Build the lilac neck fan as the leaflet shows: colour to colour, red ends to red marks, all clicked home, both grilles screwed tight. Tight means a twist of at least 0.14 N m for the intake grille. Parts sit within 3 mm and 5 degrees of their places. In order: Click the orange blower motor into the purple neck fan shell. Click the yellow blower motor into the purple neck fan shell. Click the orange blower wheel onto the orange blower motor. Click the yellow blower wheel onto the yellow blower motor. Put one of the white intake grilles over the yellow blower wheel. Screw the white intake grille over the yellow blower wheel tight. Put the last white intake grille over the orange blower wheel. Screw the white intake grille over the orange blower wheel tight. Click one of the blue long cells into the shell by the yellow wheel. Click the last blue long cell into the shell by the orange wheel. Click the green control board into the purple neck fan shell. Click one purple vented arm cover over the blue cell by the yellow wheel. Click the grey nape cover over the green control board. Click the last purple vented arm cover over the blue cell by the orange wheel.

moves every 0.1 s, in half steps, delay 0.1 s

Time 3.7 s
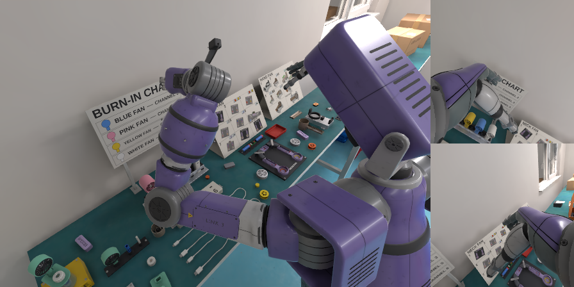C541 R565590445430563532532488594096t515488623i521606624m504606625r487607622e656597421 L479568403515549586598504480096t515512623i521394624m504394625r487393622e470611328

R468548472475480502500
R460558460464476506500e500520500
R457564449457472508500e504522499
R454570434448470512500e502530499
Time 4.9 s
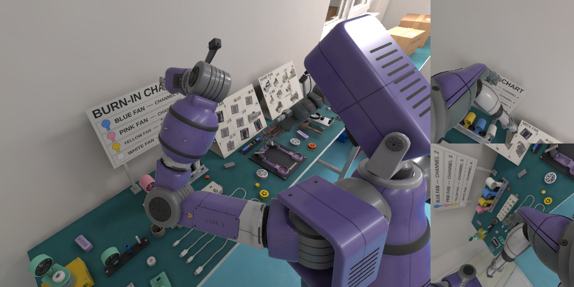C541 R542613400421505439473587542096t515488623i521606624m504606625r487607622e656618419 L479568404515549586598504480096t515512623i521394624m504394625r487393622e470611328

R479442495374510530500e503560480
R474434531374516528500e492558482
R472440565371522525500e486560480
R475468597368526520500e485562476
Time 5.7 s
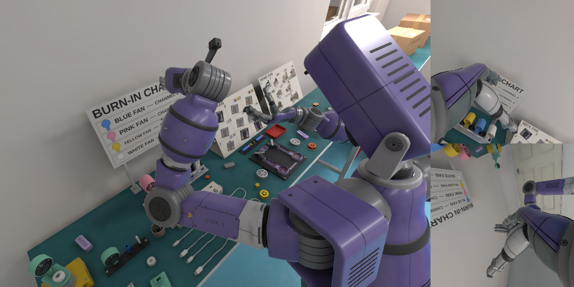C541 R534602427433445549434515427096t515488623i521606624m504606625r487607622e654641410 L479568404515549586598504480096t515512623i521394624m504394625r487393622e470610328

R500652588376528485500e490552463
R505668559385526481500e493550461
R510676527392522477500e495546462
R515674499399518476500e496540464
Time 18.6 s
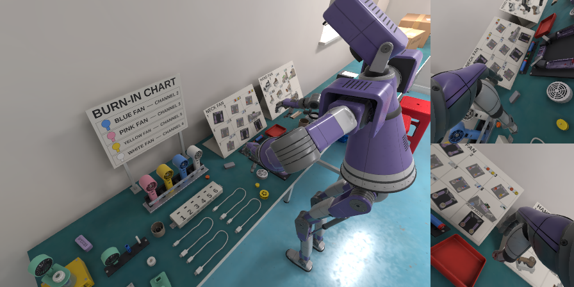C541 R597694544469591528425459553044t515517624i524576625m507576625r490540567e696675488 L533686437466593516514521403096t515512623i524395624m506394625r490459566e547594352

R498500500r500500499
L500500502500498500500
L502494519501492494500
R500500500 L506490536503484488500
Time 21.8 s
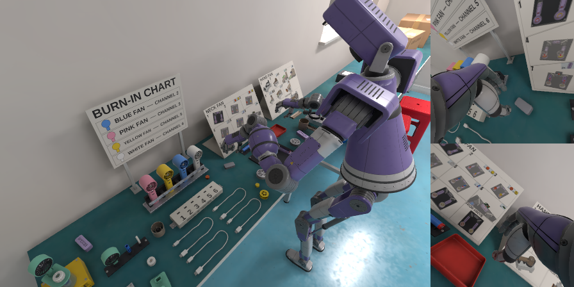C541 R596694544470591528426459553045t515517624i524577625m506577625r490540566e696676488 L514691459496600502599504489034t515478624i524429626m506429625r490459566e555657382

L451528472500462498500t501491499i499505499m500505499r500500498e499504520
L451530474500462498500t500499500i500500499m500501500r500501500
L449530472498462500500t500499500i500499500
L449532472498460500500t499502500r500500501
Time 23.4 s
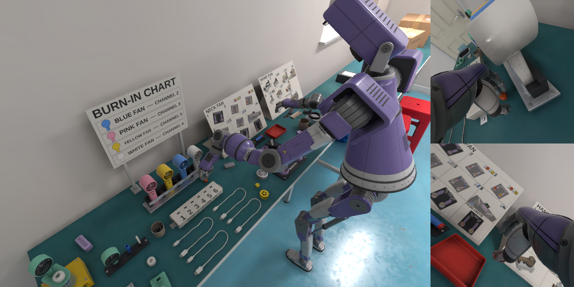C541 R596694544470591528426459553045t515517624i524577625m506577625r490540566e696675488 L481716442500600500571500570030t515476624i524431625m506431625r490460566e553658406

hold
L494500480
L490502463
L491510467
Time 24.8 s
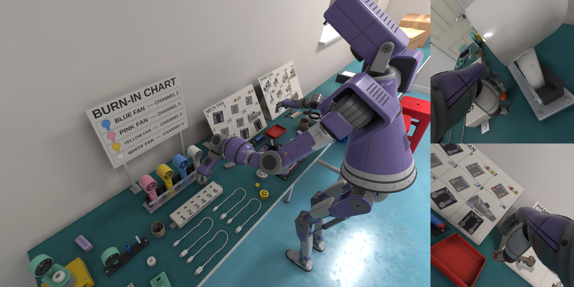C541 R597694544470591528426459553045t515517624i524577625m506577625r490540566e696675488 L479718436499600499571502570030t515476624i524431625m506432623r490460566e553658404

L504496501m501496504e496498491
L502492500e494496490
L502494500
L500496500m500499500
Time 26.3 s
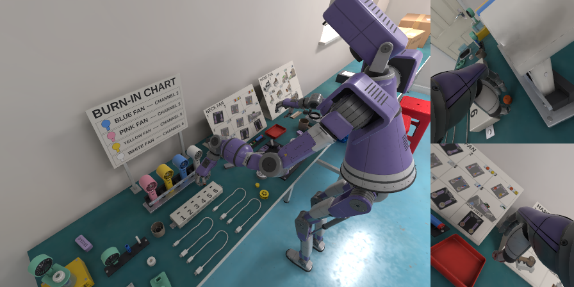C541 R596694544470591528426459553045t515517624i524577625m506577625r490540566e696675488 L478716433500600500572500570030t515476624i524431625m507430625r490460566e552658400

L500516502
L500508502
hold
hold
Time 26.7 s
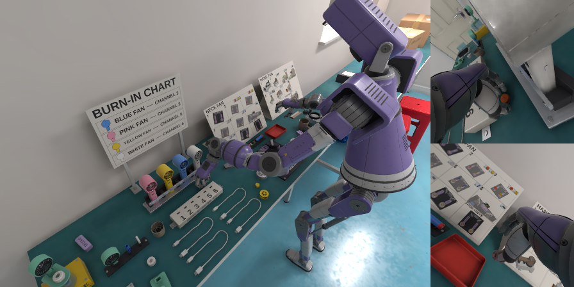C541 R596694544470591528426459553045t515517624i524577625m506577625r490540566e696675488 L478720432500600500572500570030t515476624i524431625m507430625r490460566e552658401

hold
Lt500496500i500505500m500505500
hold
Li500505500
Lt500497500i500505500m500505500
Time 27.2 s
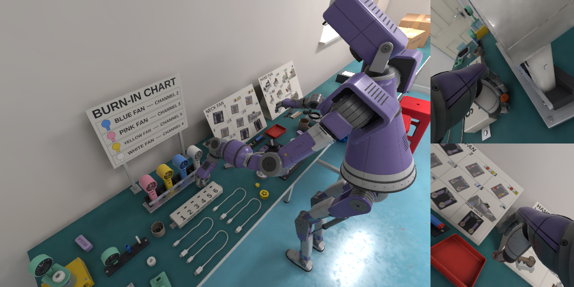C541 R596694544470591528426459553045t515517624i524577625m506577625r490540566e696675488 L478720432500600500572500570023t515473624i524435625m507435625r490460566e552658401

Lt500497500i500505500m500505500
Lt500497500i500506500m500505500
Lt500497500i500506500m500505500
Lt500501500i500500499m500505500
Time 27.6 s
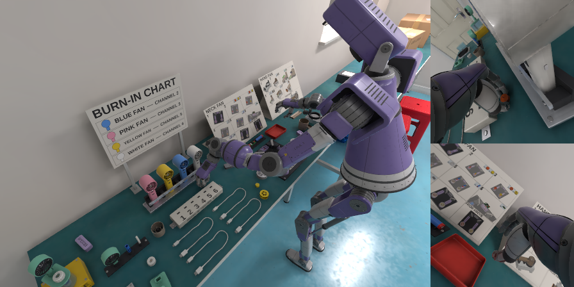C541 R596694544470591528426459553045t515517624i524577625m506577625r490540566e696675488 L478720432500600500572500570016t515471624i524439626m507440625r490460566e552658401

Lm500503500
Lt501494499i499505499m499501499r500500499
Lt501487497i499508499m499502498r500500497
Lt501491498i499506499m500501498
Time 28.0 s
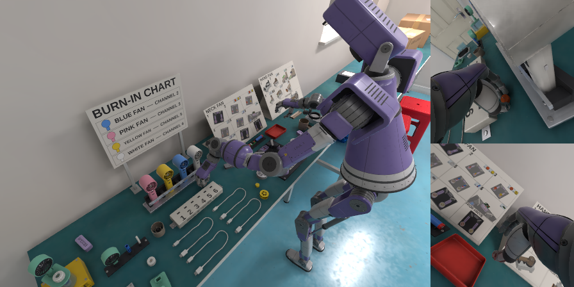C541 R596694544470591528426459553045t515517624i524577625m506577625r490540566e696675488 L478720432500600500572500570015t515471624i524441626m506442625r490460566e552658401

L506490501500502502500t501491498m500502499r500500497
L513470507499508504500t501491498i499506498m500503499r500500497
L527456515501518506500t501490498i499507498m500504499
L544456523500528508500t502489497i499508497m500504498r500500497
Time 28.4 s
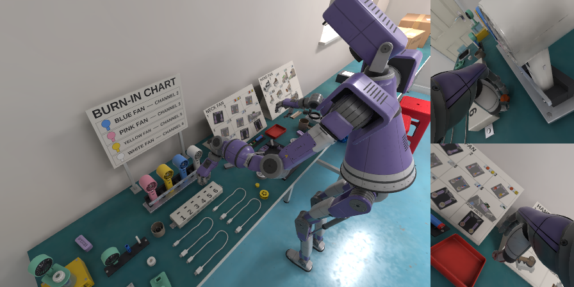C541 R596694544470591528426459553045t515517624i524577625m506577625r490540566e696675488 L479716434498600500574501567014t514470624i524441626m506442625r490460562e553659399

L557464528499536512500t502488496i498508497m500505498r500500497
L559472528499538512500t502486496i498509497e520504439
L563476529501538513500r500499497e518498441
L563476529501538513500
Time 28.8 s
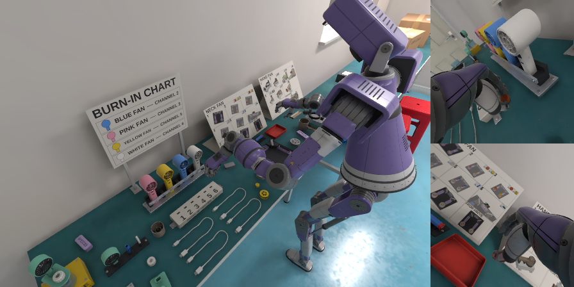C541 R597694544470591528426459553045t515517624i524577625m506577625r490540566e696675488 L490709439490599501588508547013t514470624i524441626m507442625r490460559e557660387

L565476528501538513500
L563478527501538513500r500499499
L563478527501538513500
L564480525501536513500
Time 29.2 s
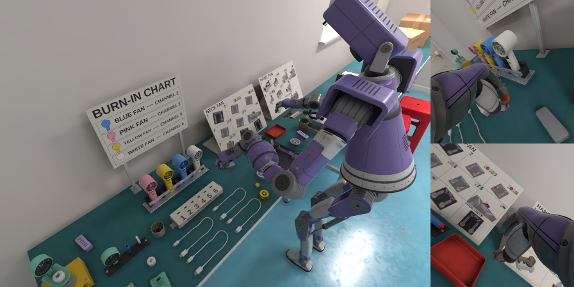C541 R596694544470591528426459553045t515517624i524577625m506577625r490540566e696675488 L503704445481598506596517522013t514469624i525441626m507442625r490458556e561660376

L566482526501536513500
L570484525501538515500
L568486524503538515500e508484465
L569488522503538515500e506482466
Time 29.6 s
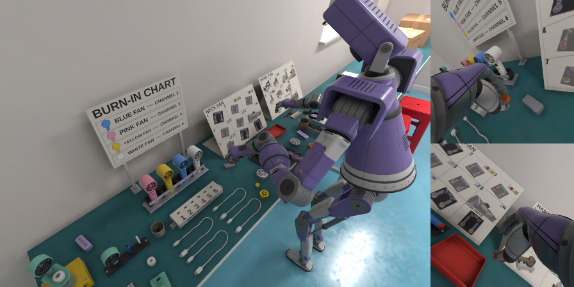C541 R596694544470591528426459553045t515517624i524577625m506577625r490540566e696675488 L517700450474596512596527496013t514469624i525441626m507442625r490458556e564658369

L565488521503534515500e506486473
L559490518501530513500
L542492512502522509500t503486496i497510496r499499499
L519498507
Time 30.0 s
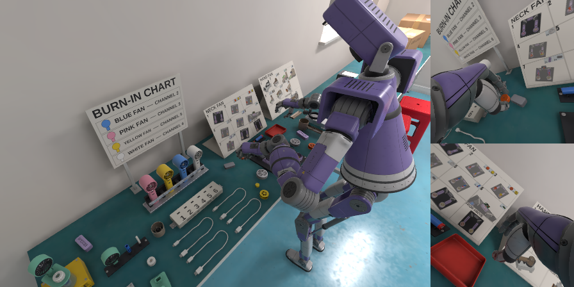C541 R596694544470591528426459553045t515517624i524577625m506577625r490540566e696676488 L529697454468593520590536475013t514469624i525441626m507442625r490458556e565655363

hold
hold
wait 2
B499500500
B490500500
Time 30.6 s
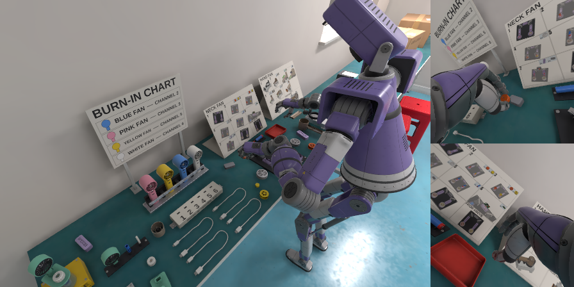C541 R596694544470591528426459553045t515517624i524577625m506577625r490540566e696676488 L531697455468592522589537473013t515470624i523441626m507442625r489457555e566655362

B476500500
B462500500
B457500500
B461500500
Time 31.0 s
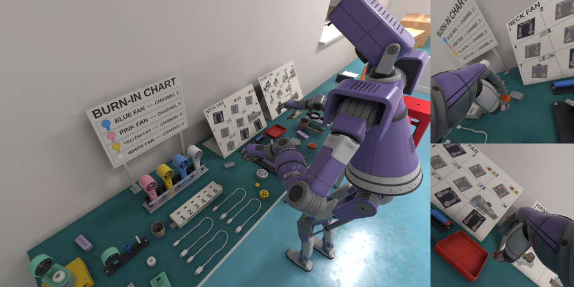C541 R600694541470591528426460553045t515517624i524577625m506577625r490540566e702676482 L534698451468592522589537473013t515470624i523441626m507442625r489457555e571655356

B477500500
L495502505
hold
hold
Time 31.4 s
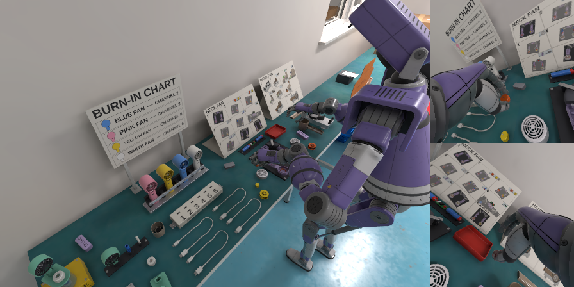C541 R611693530470591528426459553045t515517624i524577625m506577625r490540566e710676474 L545697441468592522589538474013t515470624i523441626m507442625r489457555e579655348

hold
hold
hold
hold
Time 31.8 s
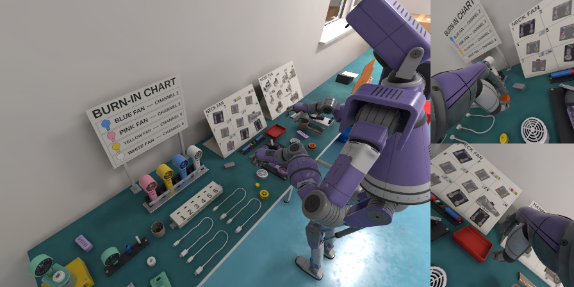C541 R610694531470591528426459553045t515517624i524577625m506577625r490540566e709676475 L544697441468592522589537474013t515470624i523441626m507442625r489457555e579655348

L529508507496500493500
L562514515489500485500
L587520522485500478500
L597524525484500474500e529548550
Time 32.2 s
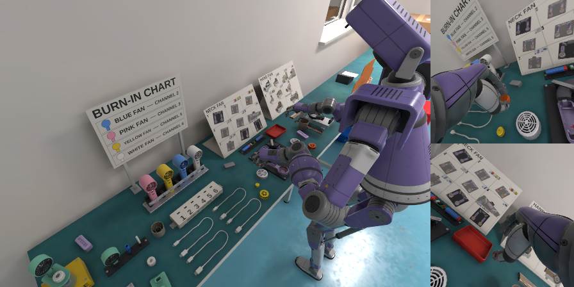C541 R610694531470591528426459553045t515517624i524577625m506577625r490540566e709676475 L548698442471594520590534473013t515470624i523441626m507442625r489457555e581658351

L607530527482500471500e534552557
L603528526482500473500e537550560
L587532522483502476500m499503499
L568532518486502480500
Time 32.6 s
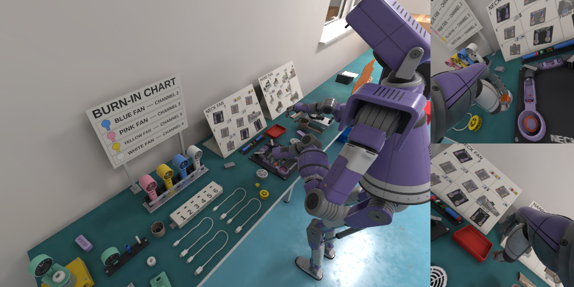C541 R610694531470591528426459553045t515517624i524577625m506577625r490540566e709676475 L571704447490599507595511470013t515470624i523441626m507442625r489457555e588668361

L539522509491500488500
hold
hold
hold
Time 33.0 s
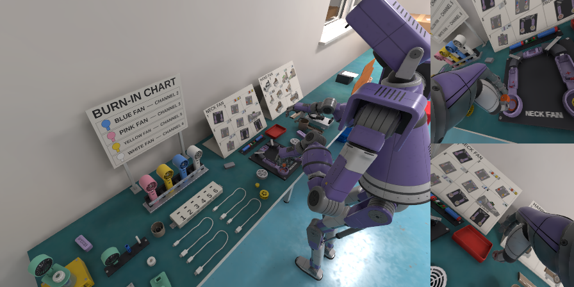C541 R610694531470591528426459553045t515517624i524577625m506577625r490540566e709676475 L581709449500600500595500469013t515470624i523441626m506442625r489457555e593672367

L500500500
L500502500
L502518499
L503532497
L503534497
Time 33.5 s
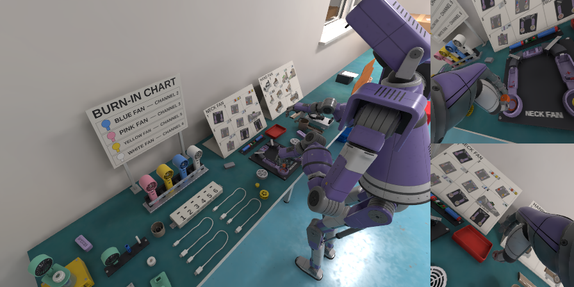C541 R610694531470591528426459553045t515517624i524577625m506577625r490540566e709676475 L581709449500600500595500469013t515470624i523441626m506442625r489457555e593672367

L503524497
L500512498
L500504500
hold
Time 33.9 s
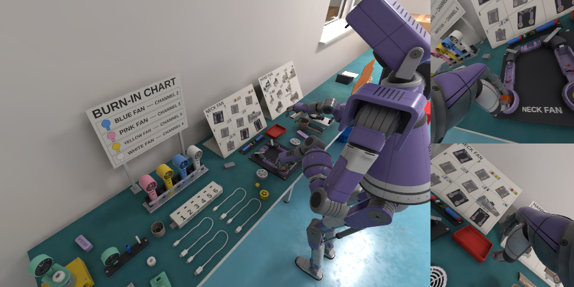C541 R610694531470591528426459553045t515517624i524577625m506577625r490540566e709676475 L581715448500600500595500469013t515470624i523441626m506442625r489457555e594672365

Lt502487496i498511496
Lt501490497i499509497m500502499
Lt500497499i500503499m500501500
Lt500501500i500499500m500499500
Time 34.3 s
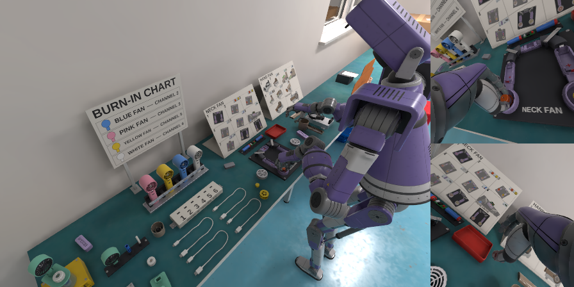C541 R610694531470591528426459553045t515517624i524577625m506577625r490540566e709676475 L581715448500600500595500469013t514470624i523441626m506442625r489457555e594672365

L500500500500502498500t501501500i499498500
Lt501502500i499498500m500498500
Lt501503500i500497500m500497500
L500500500t501506500i500492500m500492500r500501502
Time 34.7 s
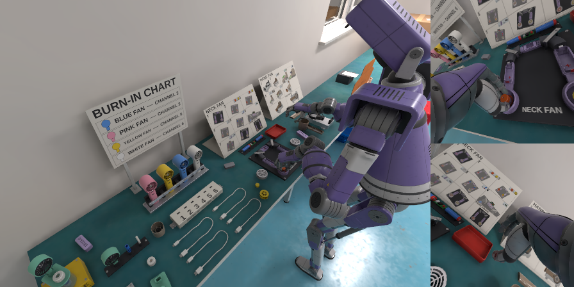C541 R610694531470591528426459553045t515517624i524577625m506577625r490540566e709676475 L581715448500600500595500468016t514471624i523439626m506440625r489457555e594672365

L500492502t501510501i500488500m500488500r500501505
L497484505t501511501i500488500m500486500
L497486505500498500500t501511501i501489500m501491501r501501505
Lt500503500i501497500m501499500r501501505
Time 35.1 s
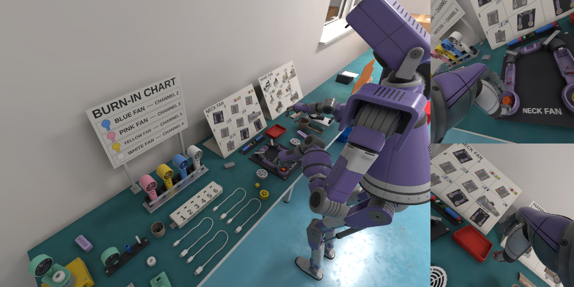C541 R610694531470591528426459553045t515517624i524577625m506577625r490540566e709676475 L581713449501600500595500468036t515479624i523428625m506428625r489458560e594672366

Lt500496500i501502500m500503500r501501505
Li500504500m500503500r500501504
hold
Lt500496500i500503500m500504500
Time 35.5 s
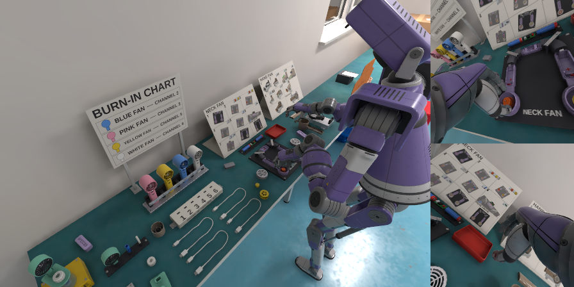C541 R610694531470591528426459553045t515517624i524577625m506577625r490540566e709676475 L581713449501600500595499469033t515478624i524429625m506430625r490459565e594672366

Lt499495500i500504500m500505500
Li500504500m500505500
Lt500495500i500504500m500505500
Lt500495500i500504500m500505500
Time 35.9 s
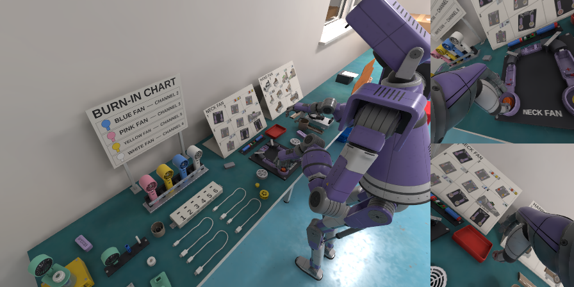C541 R610694531470591528426459553045t515517624i524577625m506577625r490540566e709676475 L581713449501600500595499469024t515473624i524433625m506435625r490460566e594672366

Li500504500m500505500
Lt500496500i500504500m500505500
Lt500495500i500505500m500505500
Li500505500
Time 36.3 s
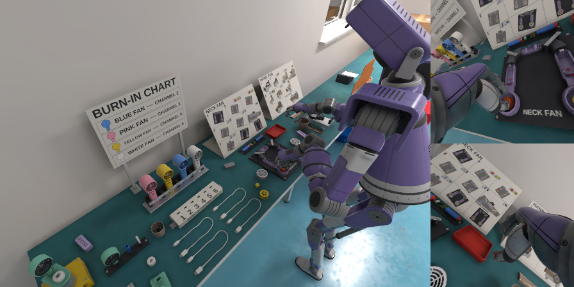C541 R610694531470591528426459553045t515517624i524577625m506577625r490540566e709676475 L581713449501600500595499469015t515468624i524437625m506440625r490460566e594672366

Lt500496500i500505500
Lt500494498i499503499m500503499
Lt500499500i500501500m500501500
L500502500t500495498i499502499m500503499
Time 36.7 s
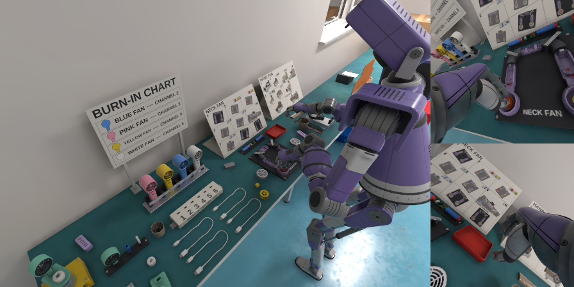C541 R610694531470591528426459553045t515517624i524577625m506577625r490540566e709676475 L581713449501600500595499469005t515463624i524443625m506444625r490460566e594672366

L500508500t501490497i499505499m500505498r500500497
L500514500t500501500i500500501m500499500r500500501
L500516500t500500501i500499500m499500500r500500501
L498520500t499506502i501498501m500496501
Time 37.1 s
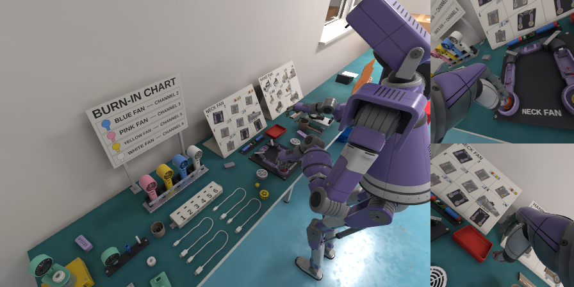C541 R610694531470591528426459553045t515517624i524577625m506577625r490540566e709676475 L581714449500600500595500469000t516459623i523445625m506447624r490460565e594672366

L499524498500500500500e497496497
L499526498t499506502
Lt500506502m500498501
Lt500507503
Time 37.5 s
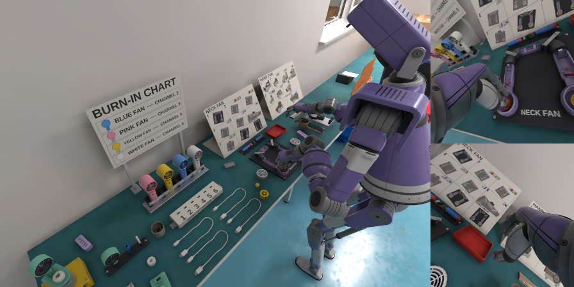C541 R610694531470591528426459553045t515517624i524577625m506577625r490540566e709675475 L581714450500600502595500469000t514460623i524444626m506445624r490460566e593672366

L497526495m500498502
Lt501508503
R514500503500502498500t500497500i500503500m500503500 L497516493t501515503i500494500m501492502
R546502507500506498500 L497494493498500501500t501523502i500489500m501484501
R576504510501510496500 L483472484501500506500t501528501i500487500m500482500
